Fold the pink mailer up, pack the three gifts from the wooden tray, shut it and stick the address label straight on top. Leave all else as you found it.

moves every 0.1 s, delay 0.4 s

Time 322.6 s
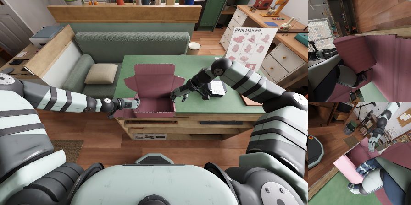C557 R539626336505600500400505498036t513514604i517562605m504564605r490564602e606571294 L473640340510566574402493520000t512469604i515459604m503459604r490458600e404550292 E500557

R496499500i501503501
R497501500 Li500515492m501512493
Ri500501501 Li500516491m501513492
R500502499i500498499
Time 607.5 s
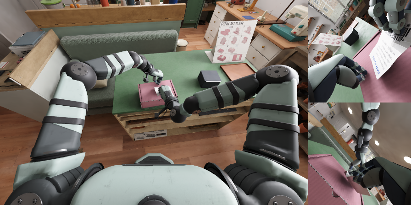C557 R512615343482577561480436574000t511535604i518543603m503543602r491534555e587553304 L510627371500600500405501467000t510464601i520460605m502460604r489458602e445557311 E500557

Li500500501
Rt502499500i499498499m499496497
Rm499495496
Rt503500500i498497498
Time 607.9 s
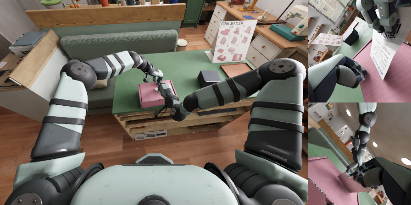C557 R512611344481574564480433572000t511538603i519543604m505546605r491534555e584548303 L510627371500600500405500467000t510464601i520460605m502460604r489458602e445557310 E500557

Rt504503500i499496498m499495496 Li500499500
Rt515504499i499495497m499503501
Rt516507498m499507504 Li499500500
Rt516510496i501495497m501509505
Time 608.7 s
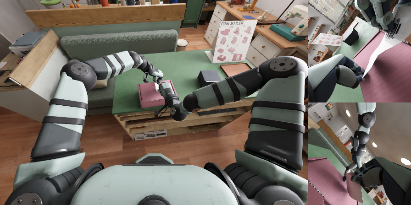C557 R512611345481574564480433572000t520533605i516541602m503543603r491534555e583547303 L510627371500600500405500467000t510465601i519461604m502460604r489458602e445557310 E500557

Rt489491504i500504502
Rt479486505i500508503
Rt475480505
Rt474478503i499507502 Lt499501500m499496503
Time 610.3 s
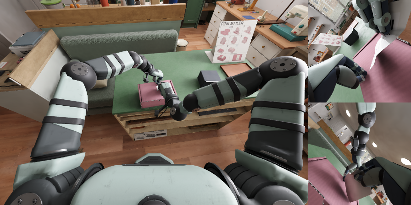C557 R512611345481574564480433572000t513542601i518548605m504547605r491534555e584547303 L510627371500600501405500467000t510465601i518461605m502460604r489458602e445557310 E500557

R497501496502500495500
R497502495503500491500t501497500m499504503
R498503494503500489500t496501499i500493497 Li500501500
R497502494504500489500t491504498
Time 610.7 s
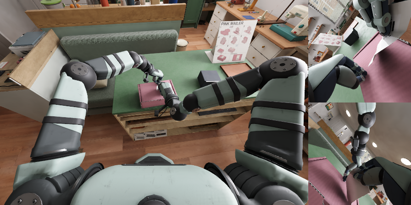C557 R512611345481574564480433572000t516541603i518548605m505544603r491534555e584547303 L510627371500600501405500467000t510466601i518461605m502460604r489458602e445557310 E500557

R497502494504500489500t491508497
R496503493504499489500t492512496
R496505493503499490500t494517494
R497506493502500491500
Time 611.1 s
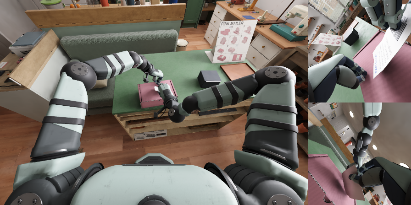C557 R511612343489574567473433569000t523531604i517539602m504544604r491534555e587557305 L510627371500600501405500467000t510466601i518461604m502460604r489458602e445556310 E500557

R498507493502500492500
R498509493502500493500 Lm498496503
R497509493502500493500t510500501m500499499
R498508494501500494500t513499501m501497498
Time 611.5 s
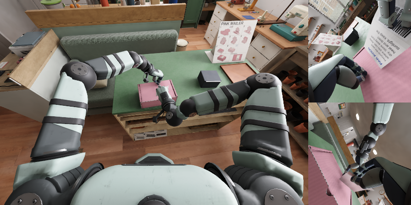C557 R511613341500571571463435566000t515532604i519540603m504546605r491534555e587563306 L510627371500600501405501467000t510466601i519461604m502460604r489458602e445557310 E500557

R499504496t514500501m501496497
Rt515503499m500499499
Rt513508496
R499500500t508512494m500502501
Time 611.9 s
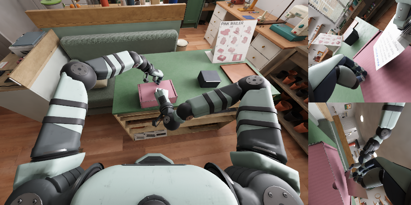C557 R511617338508569572456437564000t511536603i519540603m504547605r491534555e584567308 L510627371500600501405501467000t510466601i519461604m502461604r489458602e445556310 E500557

hold
hold
R500500500t486495503
Rt477490504
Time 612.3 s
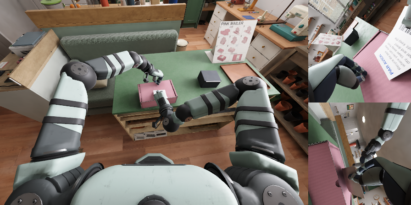C557 R511618337509568573454438564000t527532605i518538602m504544603r491534555e583568308 L510627371500600501405500468000t510466601i519461604m502461604r489458602e445557310 E500557

Rt477485505
R499500500t478484504
Rt479484503
Rt481491501
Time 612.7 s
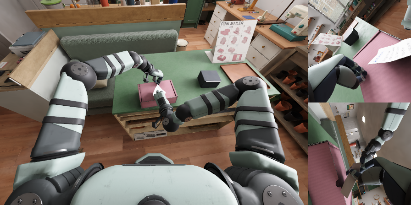C557 R511618337509568573454438564000t530540601i518535601m505546604r491534555e583568308 L510627371500600501405501468000t510466601i519461604m502461604r489458602e445557310 E500557

R501502498501500501500
R505504496502499503500t502522494
R507505494503498505500t506529491
R508505494503498505500t508531489
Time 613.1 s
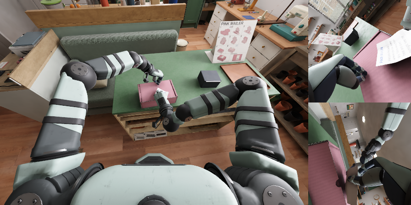C557 R511618337509568573454438564004t518523607i517534600m505546604r491534555e583568308 L510627371500600501405501468000t510466601i519461604m502461604r489458602e445557310 E500557

R505504496503499504500t509528484
Rt510523485m499498500
Rt510519487m499493499
R500500500t510513492m499492499 Lt499500500
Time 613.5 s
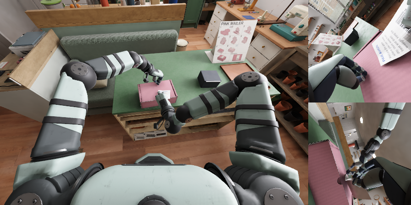C557 R512619336505566575456435561000t508534604i518536601m505546604r491534555e579563309 L510627371500600501405500468000t510466601i519461604m502461604r489458602e445557310 E500557

Rt510506497m499491498
Rt511502500i501503502m499496499
Rt509486502i501506501m500508500
Rt512486501i500506501m502506499
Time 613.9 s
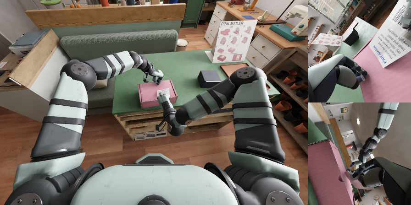C557 R514620335502565576457431559000t510544600i518539602m504552606r491534555e576560310 L510627371500600501405501468000t510466601i519461604m502461604r489458602e445557310 E500557

Rt513489499i499506501m503506499
Rt509487499i499506500m502508500
Rt498486500i500507501m500510501
Rt486487502i502508501m499511501
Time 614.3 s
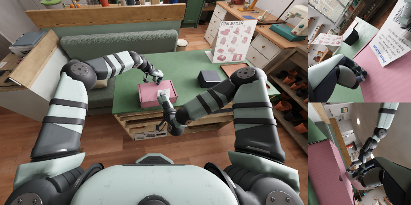C557 R514620335502565576457432559000t512540601i519541604m503551607r491534555e576560310 L510627371500600501405501468000t510466601i519461604m502461604r489458602e445556310 E500557

Rt483494503i503510502m499507501
Rt487498502i503510501
Rt492499501i502510501
Rt495497500i502509500
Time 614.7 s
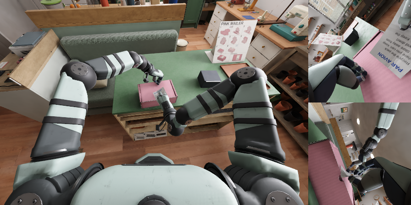C557 R514620335502565576457432559019t523524601i519549604m506562607r491534555e576560310 L510627371500600501405501468000t510466601i519461604m502461604r489458602e445556310 E500557

Rt496495500
Rt496495500
Rt497495500
Rt497496500
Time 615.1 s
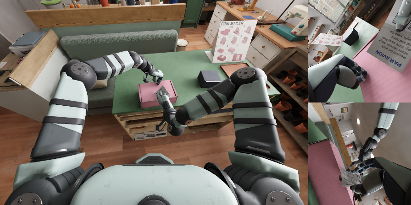C557 R514620335502565576457432559035t506517604i522560606m505568608r491534555e576560310 L510627371500600501405501468000t510466601i519461604m502461604r489458602e445556310 E500557

Rt497495499
Rt497495499
Rt498495499
Rt498495499
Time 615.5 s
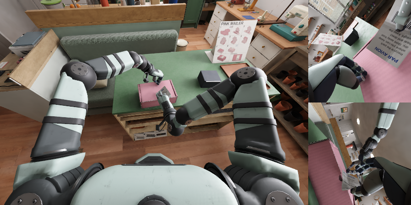C557 R514620335502565576457432559043t502511604i523566606m505568608r491534555e576560310 L510627371500600501405501468000t510466601i519461604m502461604r489458602e445556310 E500557

Rt498495499
Rt498495499
Rt499495499
Rt499495499
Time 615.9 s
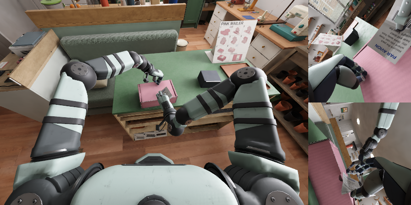C557 R514620335502565576457432559049t499506603i523566606m505568608r491534555e576560310 L510627371500600501405501468000t510466601i519461604m502461604r489458602e445556310 E500557

Rt499495499 Lm499496502
Rt499495499
Rt499495498
Rt499495498
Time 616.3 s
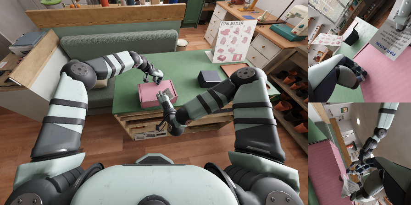C557 R514620335502565576457432559054t497501602i523566606m505568608r491534555e576560310 L510627371500600501405501468000t510466601i519461604m502461604r489458602e445556310 E500557

Rt499495498
Rt498496498
Rt498496497
Rt497496497
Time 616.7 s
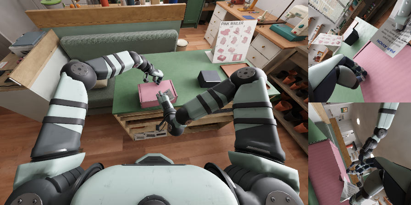C557 R514620335502565576457432559060t496495601i523566606m505568608r491534555e576560310 L510627371500600500405500467000t510466601i519461604m502460604r489458602e445557310 E500557

Rt497496497
Rt497497497
Lt499499500
hold
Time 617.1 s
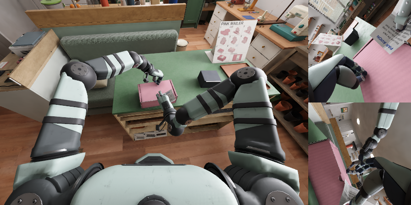C557 R514620335502565576457432559065t494490598i523566606m505568608r491534555e576560310 L510627371500600500405501467000t510466601i519461604m502460604r489458602e445557310 E500557

hold
hold
hold
hold
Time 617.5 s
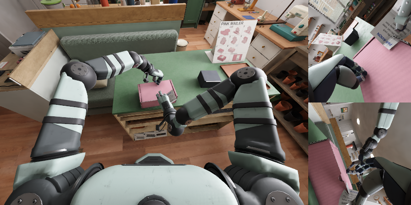C557 R514620335502565576457432559069t490486595i523566606m505568608r491534555e576560310 L510627371500600500405501467000t510466601i519461604m502460604r489458602e445557310 E500557

hold
hold
hold
hold
R499493500 L497497499t499500500
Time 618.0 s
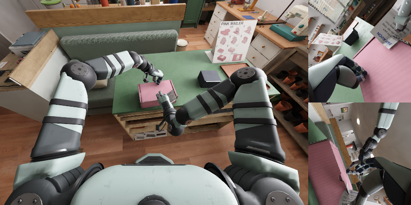C557 R514620335502565576457432559069t490486594i523566606m505568608r491534555e576560310 L510627371500600500405501467000t510465601i519461604m502460604r489458602e445557310 E500557

R499487500 L494489499
R499484500 L486482500500503500500
R499484499e514501495 L478480499500506500500t500495498i499503499m500501500
R499484500500500501500e515499496 L471481499500507500500t501484493i498510496m501505498
R499485502499500503500 L467483501500508500500t503475486i498516492m501508496
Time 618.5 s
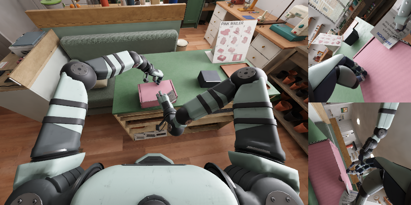C557 R514620335502565576457432559069t490486594i523566606m505568608r491534555e576560309 L509627370500600500405500467000t510465601i519461605m502459604r489458602e445556310 E500557

R498487507498500506500 L466484502500509500500t503480489i499513493m501507496
R497491510497500509500 L469486501500508500500t503489494i501506497m501505497
R497493512497500511500 L480491500500505500500t501500500i502496502m502505498
R497493511497500511500 Lt501508504i502491504m501503499
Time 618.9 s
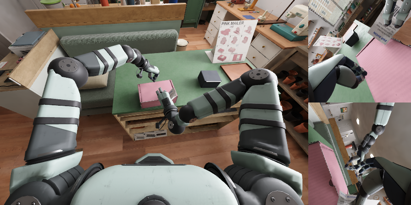C557 R514613335502565576458432560069t490486594i523566606m505568608r491534555e583560307 L501620370500600500404500473000t508463600i517462604m501457606r489458602e440551308 E500557

R497493511497501511500 Lt501507504
R498494511497501511500 Lm501503499
R498494511497500510500
R497494510497500509500 Lm501502499
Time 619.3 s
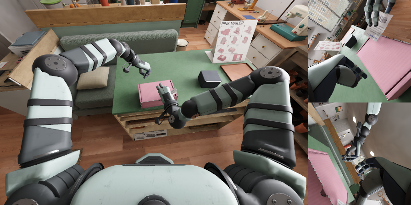C557 R513609339494568574466429562069t490486594i523566606m505568608r491534555e585555305 L489614371500600500401500484000t507458598i516468601m500455607r489458602e436549306 E500557

R497496506498500506500
R499498501499500503500 Li500501500
Li500501500
Lt500501501i500501500
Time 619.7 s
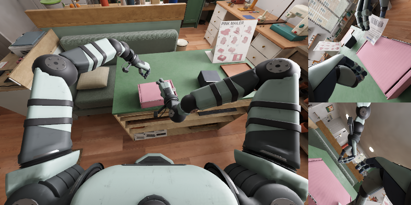C557 R511607345484569571477428565069t490486594i523566606m505568608r491534555e582548303 L489614371500600500401500484000t508463601i518462604m501457606r489458602e436549306 E500557

hold
Lm501502499
R499498497 Li500499500
hold
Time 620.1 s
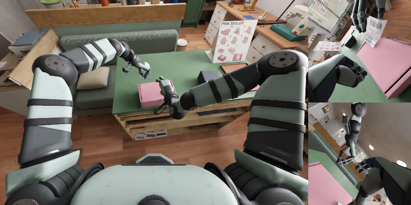C557 R511606346480569569482428567069t490486594i523566606m505568608r491534555e580543303 L489614371500600500401500484000t508463601i518462604m502457606r489458602e436549306 E500557

hold
Li500499500
hold
hold
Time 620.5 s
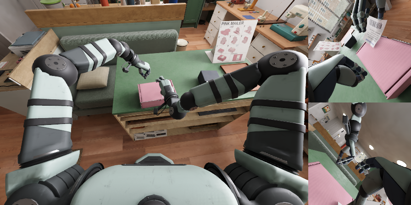C557 R511606346480569569481428567069t490486594i523566606m505568608r491534555e580544303 L489614371500600500401500484000t508463602i518462604m502457606r489458602e436549306 E500557

Rt506504505i498507500m501506498
Rt526519511i497512500m501510498
Rt529515510i497514500m501512498
Rt525512507i498513500m500512499
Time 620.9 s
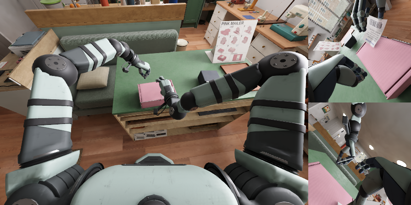C557 R511606346480569569481428567069t490486594i523566606m505568608r491534555e581544303 L489614371500600500401500484000t508464602i518464603m502457606r489458602e436549306 E500557

Rt515503501i499509499m500512499
Rt509498499i500506499 Lt500500501
Rt506494498i500505499m500506500
Rt503492498 Lm500503498
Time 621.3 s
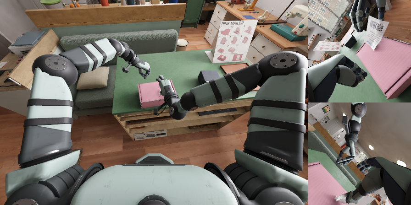C557 R511606346480569569481428567067t510498604i521577606m505577606r491534555e581544303 L489614371500600500401500484000t508464602i518464603m502457606r489458602e436549306 E500557

Rt500494498m500501500
Rt497495499
Rt495495499
Rt493497500 Lm501502499
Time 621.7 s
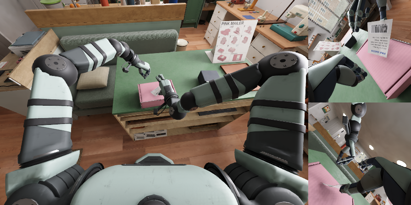C557 R511606346480569569481428567077t526499605i520587605m506589605r491534555e581544303 L489614371500600500401500484000t508464602i518464603m502457606r489458602e436549306 E500557

Rt491498500
Rt492500500
Rt493500499
hold
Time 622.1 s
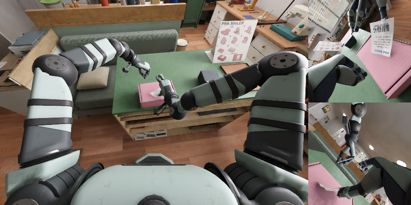C557 R511606346480569569481428567081t524491603i520588605m506590605r491534555e581544303 L489614371500600500401500484000t508464603i518464603m501457606r489458602e436549306 E500557

hold
Rt495502500
Rt498502500
Rt496503501
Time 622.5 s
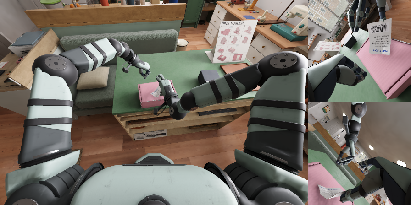C557 R511606346480569569481428567081t514490603i520588605m506590605r491534555e581544303 L489614371500600500401500484000t508463603i518464603m502457606r489458602e436549306 E500557

Rt502501501 Lt500500499
Rt503500500
Rt504500500
Rt503500499
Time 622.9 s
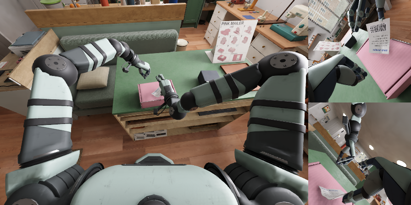C557 R511606346480569569481428567081t510491602i520588605m506590605r491534555e581544303 L489614371500600500401500484000t508463603i518464603m502457606r489458602e436549306 E500557

hold
Rt500501500
Rt501501500
Rt502501500
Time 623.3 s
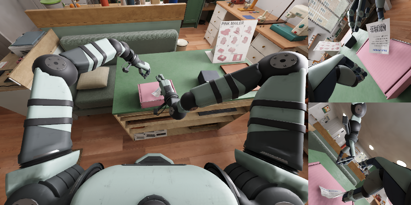C557 R511606346480569569481428567081t512492603i520588605m506590605r491534555e581544303 L489614371500600500401500484000t508463602i518464603m502457606r489458602e436549306 E500557

Rt500501500 Lt500500501
Rt499501500
Rt501501501
hold
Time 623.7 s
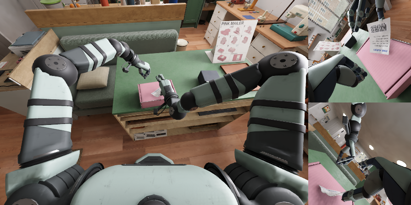C557 R511606346480569569481428567081t513493603i520588605m506590605r491534555e581544303 L489614371500600500401500484000t508464602i518464603m502457606r489458602e436549306 E500557

Rt502500500
hold
Rt499499499
Rt497500500
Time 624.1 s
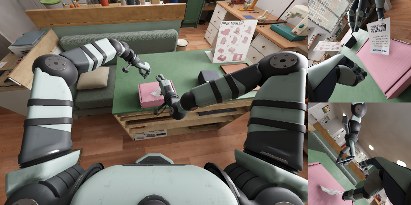C557 R511606346480569569481428567081t514494603i520588605m506590605r491534555e581544303 L489614371500600500401500484000t508463602i518464603m502457606r489458602e436549306 E500557

Rt501500500
Rt501500500
hold
hold
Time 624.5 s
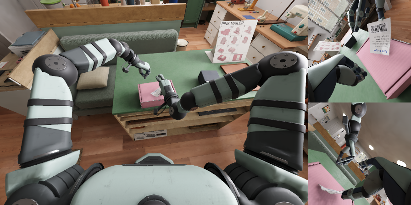C557 R511606346480569569481428567081t516494603i520588605m506590605r491534555e581544303 L489614371500600500401500484000t508463602i518463604m502457606r489458602e436549306 E500557

hold
Rt499500500
Rt497500500
Rt501500500
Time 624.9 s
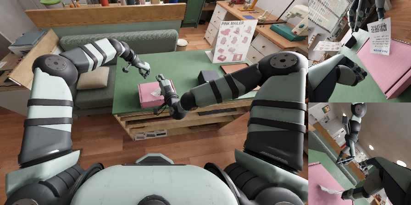C557 R511606346480569569481428567081t516494603i520588605m506590605r491534555e581544303 L489614371500600500401500484000t508463602i518463604m502457606r489458602e436549306 E500557

hold
Rt501500500
Rt499500500
Rt497500500
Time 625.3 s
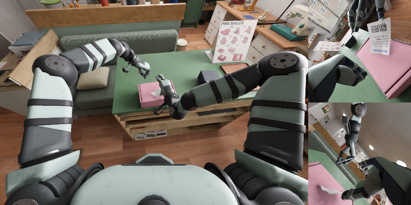C557 R511606346480569569481428567081t515494603i520588605m506590605r491534555e581544303 L489614371500600500401500484000t508463602i518463604m502457606r489458602e436549306 E500557

Rt501500500 Li500499500
hold
Rt501500500
hold
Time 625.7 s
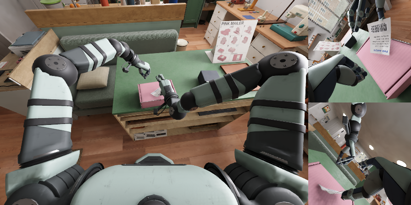C557 R511606346480569569481428567081t515494603i520588605m506590605r491534555e581544303 L489614371500600500401500484000t508463602i518463604m502457606r489458602e436549306 E500557

Rt497500500
Rt501500500
hold
Rt502500500
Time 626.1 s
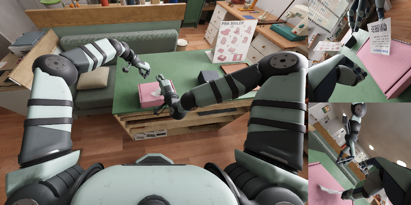C557 R511606346480569569481428567081t516494603i520588605m506590605r491534555e581544303 L489614371500600500401500484000t507463603i518464603m502457606r489458602e436549306 E500557

hold
Rt499500500
hold
Rt497500500
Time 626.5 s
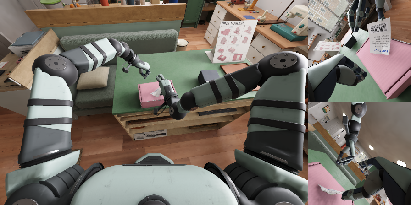C557 R511606346480569569481428567081t516494603i520588605m506590605r491534555e581544303 L489614371500600500401500484000t507463603i518464603m502457606r489458602e436549306 E500557

Rt501500500
Rt501500500
hold
Rt498500500
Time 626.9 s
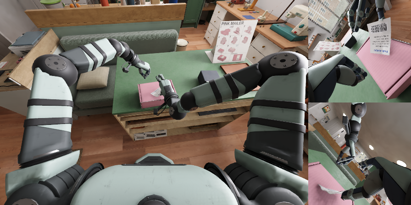C557 R511606346480569569481428567081t516494603i520588605m506590605r491534555e581544303 L489614371500600500401500484000t507463603i518464603m502457606r489458602e436549306 E500557

Rt497500500
Rt501500500
Rt502500500
Rt501500500
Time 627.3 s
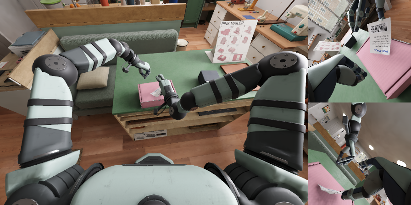C557 R511606346480569569481428567081t516494603i520588605m506590605r491534555e581544303 L489614371500600500401500484000t507463603i518464603m502457606r489458602e436549306 E500557

hold
Rt497500500
Rt501500500
hold
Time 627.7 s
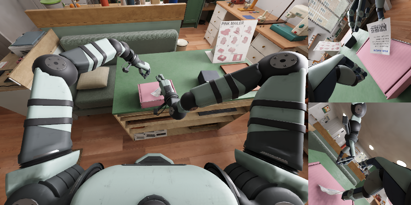C557 R511606346480569569481428567081t516494603i520588605m506590605r491534555e581544303 L489614371500600500401500484000t507463603i518464603m502457606r489458602e436549306 E500557

Rt501500500
Lt500501500
Rt497500500
Rt501500500
